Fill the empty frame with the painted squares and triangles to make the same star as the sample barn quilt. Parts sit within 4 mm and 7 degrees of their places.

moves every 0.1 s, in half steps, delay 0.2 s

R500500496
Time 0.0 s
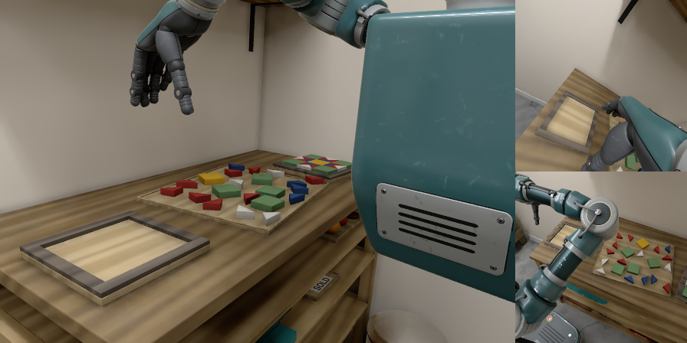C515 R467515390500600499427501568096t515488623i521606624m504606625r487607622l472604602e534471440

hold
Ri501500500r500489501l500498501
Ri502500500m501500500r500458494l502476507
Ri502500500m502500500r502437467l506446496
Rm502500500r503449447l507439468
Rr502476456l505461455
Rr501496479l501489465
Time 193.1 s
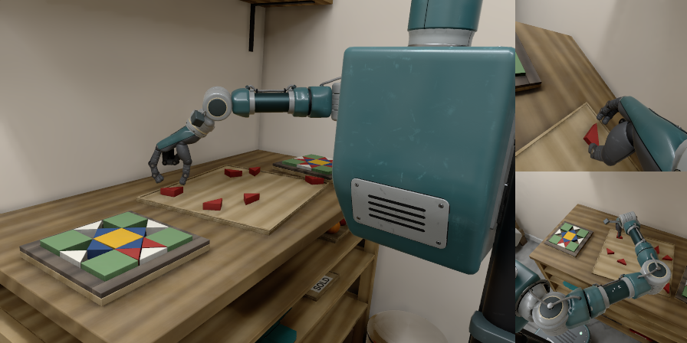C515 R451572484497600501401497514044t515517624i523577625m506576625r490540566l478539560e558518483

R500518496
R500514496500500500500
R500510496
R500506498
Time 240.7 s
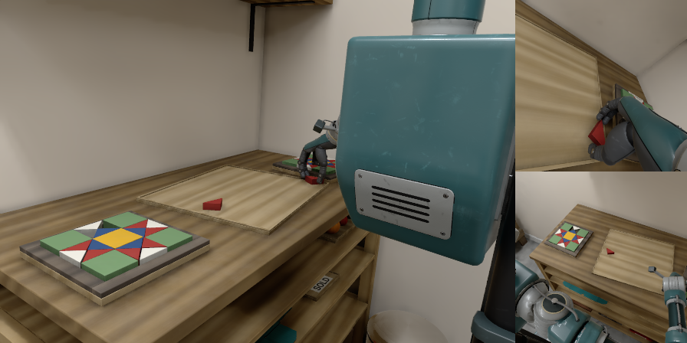C515 R546577525498600502441497581044t515517625i524577625m506576626r491541566l479539560e633511466

Rt500506500i500494500m500494500
Rt500511500i500489500m500488500
Rt500512500i500488500m500487500
Rt500511500i500489500m500494500
Rt500499500i500494500m500500499
Rt500504498i499499499m500496498
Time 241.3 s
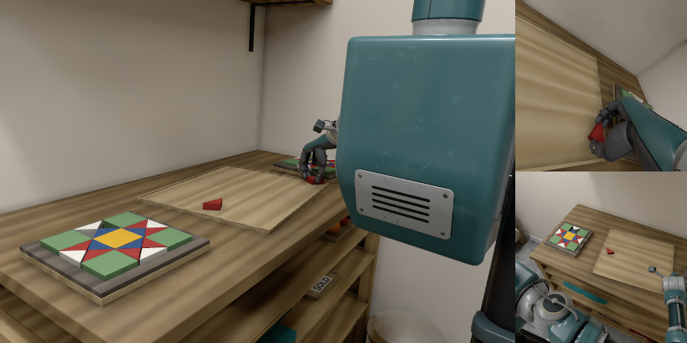C515 R546577525498600502441497581027t515524625i524567626m506567627r491541566l479539560e633511466

Rt500507498i499499499m500493498r500500498l500501498
Ri499500499r499500497l500500498
R500492496m500495499l500500497
R500478496r500500497l500500498
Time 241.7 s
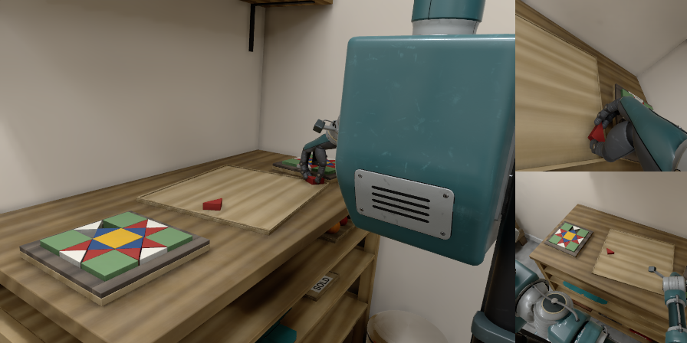C515 R546577525498600502441497581026t515524625i524565625m506566626r491541566l479539559e633511466

R494466492
R485460483
R466460466502502498500t500506499r500501499l500501499
R443466445502504498500
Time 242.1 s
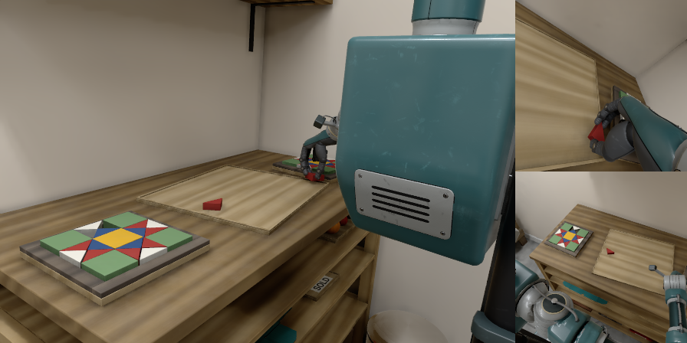C515 R546573525498600502441497581026t515525625i524565625m506567626r490541562l479539556e633511466

R424472426504504498500
R412478415504504498500
R407480409504506498500
R405484407504506498500e415504548
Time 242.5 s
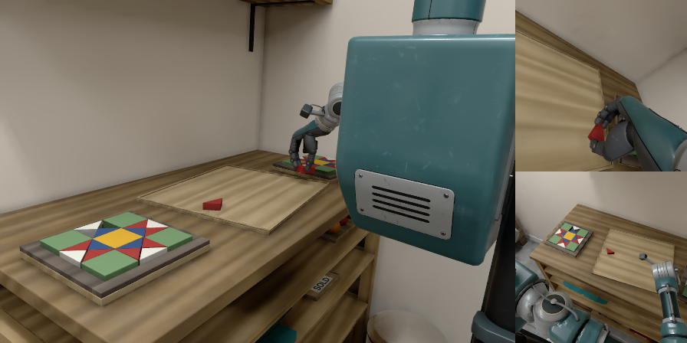C515 R532566512499600505443496582026t515525625i524565625m506566626r490541561l478540555e625513472

R405486407504504498500e399496547
R405486407504504498500
R405492405502506498500
R405492405502506498500
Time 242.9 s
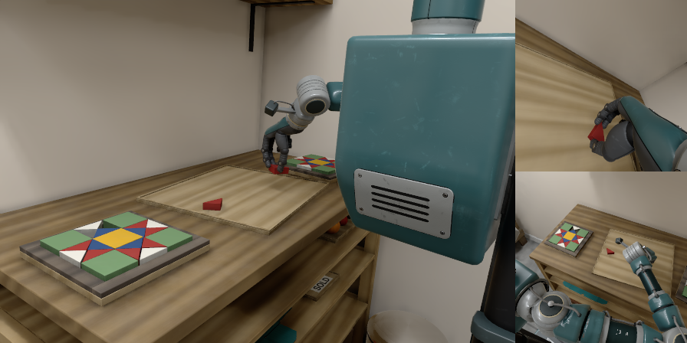C515 R511563493501600508447494584026t515525625i524565625m506566626r490541561l478540555e603515482

R405494407504504498500
R405494407504504498500
R405496405504504498500e353504482
R405498405504504498500e355500469
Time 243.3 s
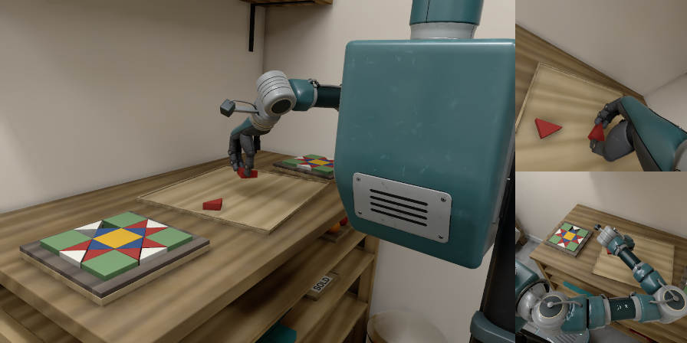C515 R493561476502599510450493586026t515525625i524565625m506566626r490541561l478540555e579517485

R405500405504504498500e360482457
R405502405502504498500e363454443
R405502405504504498500
R405506405504504498500
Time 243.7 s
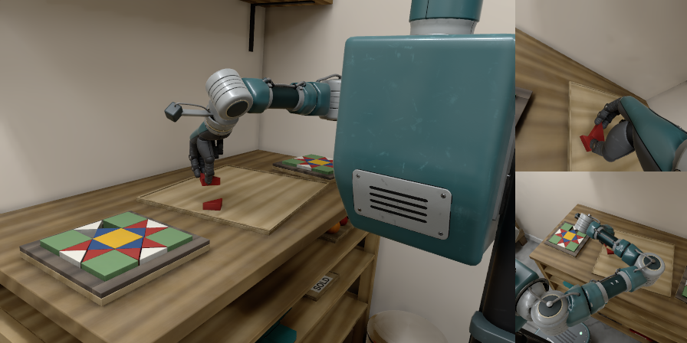C515 R469561454505599513453491588026t515525625i524565625m506566626r490541561l478540555e540513475

R407512405502506498500
R407514407504506500500e397476401
R414516415504504500500
R430518428
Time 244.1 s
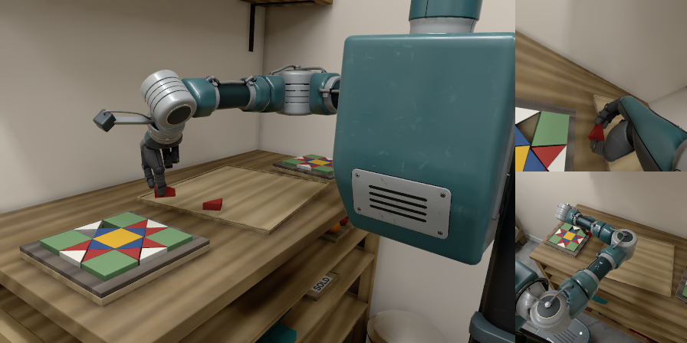C515 R451563437507599515456490589026t515525625i524565625m506566626r490541561l478540555e520514462

R451524447500502498500
R468522468
R483516483
R496508494502500502500
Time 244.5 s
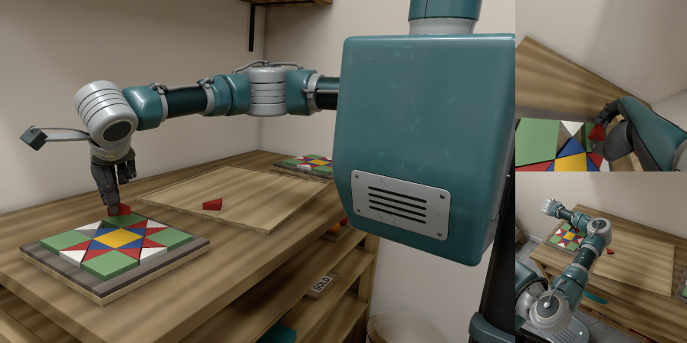C515 R434567421509598517459488590026t515525625i524565625m506566626r490541561l478540555e504513440

hold
hold
hold
hold
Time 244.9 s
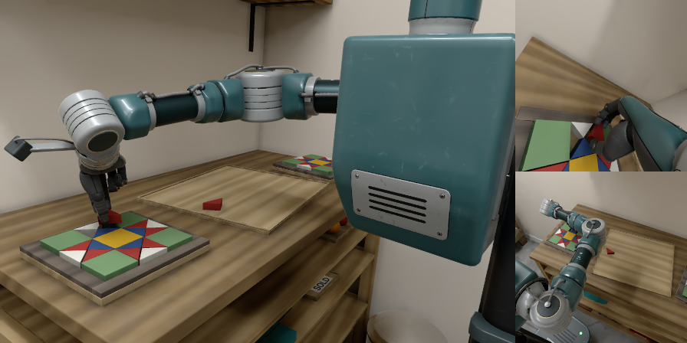C515 R433569419509598518459487590026t515525625i524565625m506566626r490541561l478540555e504514439

hold
R502500500
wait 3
R504502500498496498500
R504508502498494498500
R502512502
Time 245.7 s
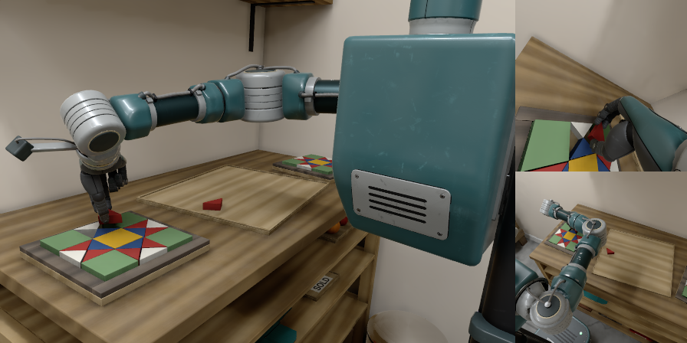C515 R433569420508598518459487590026t515525625i524565625m506566626r490541561l478540555e504514439

R502512498
R500508494500502500500
R498502492
R500502496494502504500
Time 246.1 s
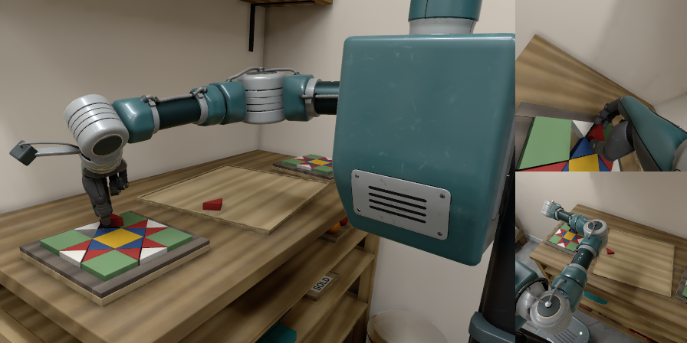C515 R433572420509598517456489589026t515525625i524565625m506566626r490541561l478540555e504516440

R504504500488502509500
R506502506481502513500
R506500506479500515500
R506500504
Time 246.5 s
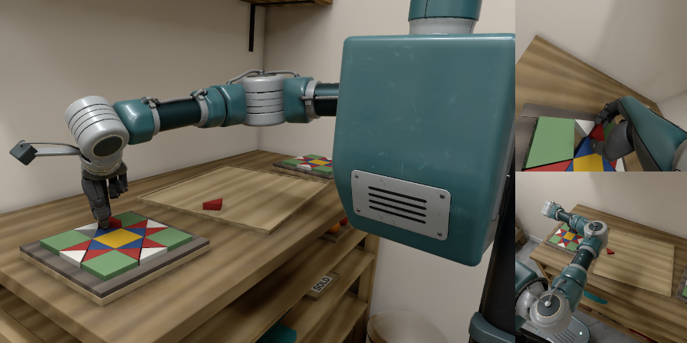C515 R433572419506599512458491590026t515525625i524565625m506567626r490541561l478540555e505517442

R504500500496500504500
hold
hold
Rt499505499m500496498
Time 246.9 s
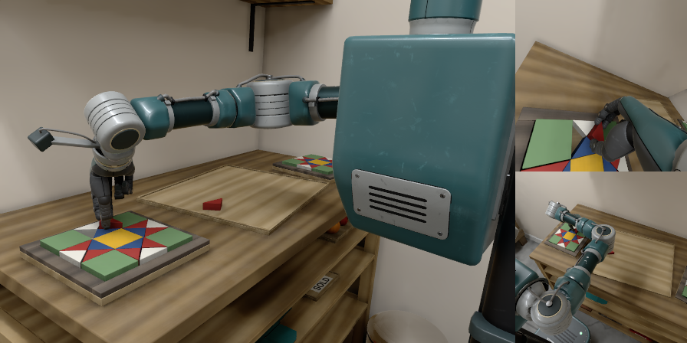C515 R433573420499600503459497591026t515525625i524565625m506566626r490541561l478540555e509519447

Rt500502500i500499500m500498500
Rt500499500i500501500m500501500
Rt500499500i500502500m500501500
Rt500498500i500503500m500502500
Rt500497500i500503500m500503500
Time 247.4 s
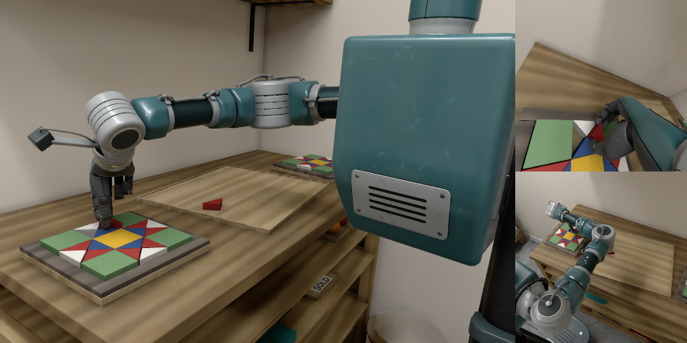C515 R433573420499600503459497591028t515524625i524566625m506568627r490541561l478540555e509519447

Rt500495500i500506500m500507499r500500501l500500501
Rt500492500i500510500m500510499r500500502l500500502
Rt500495499m500507499l501499503
Rr500500502l501499503
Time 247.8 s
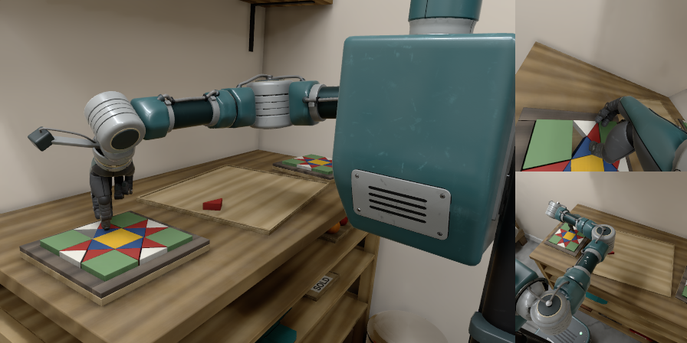C515 R433573420499600503459497591037t515520625i524571625m506573626r490541562l478540556e509519447

Rm501500500r500500502
hold
Rr500499501
Rr500499501
hold
Rr500500501
hold
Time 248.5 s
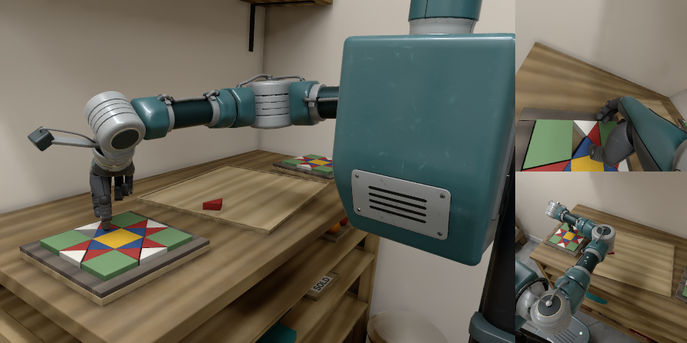C515 R433573420499600503459497591046t515516624i524578625m507578626r490540566l479539559e509519447

R502496498m500499499
R502480498t500504500i499498500m500497499r500500499l500500499
R502462500t500501500i499499500m500499500r499500500l500500501
R508452506500502498500t500504500i499498500m500498500r500500499l500500499
R519450515500508498500t500499500i500499500m500501500r500500501l500500501
R540454536500516500500i501500500e520458533
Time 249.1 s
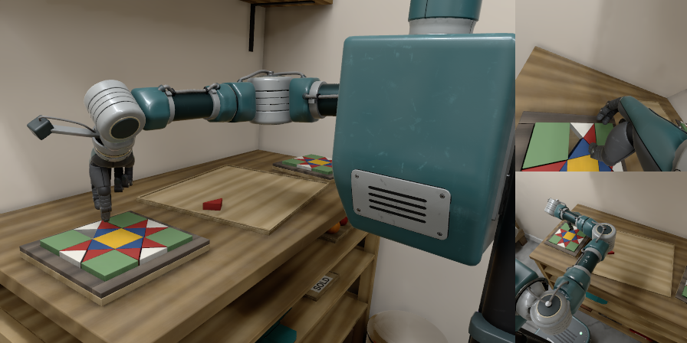C515 R433567420499600503459497591043t515518624i523576625m507576625r490540565l479539559e509517448

R563466557500526500500
R584476576500534500500i500501500
R596490585500540498500
R600502589500542498500
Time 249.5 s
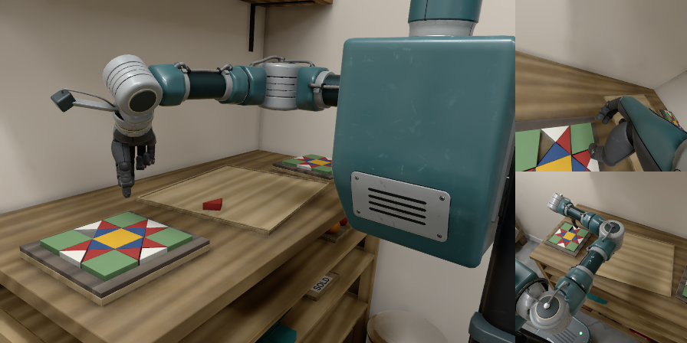C515 R444559430499600503473497596044t515517624i524576625m507576625r490540566l478539560e514510455

R600510589502542498500
R598522589502542498500
R594534585500540498500
R576542570500532498500
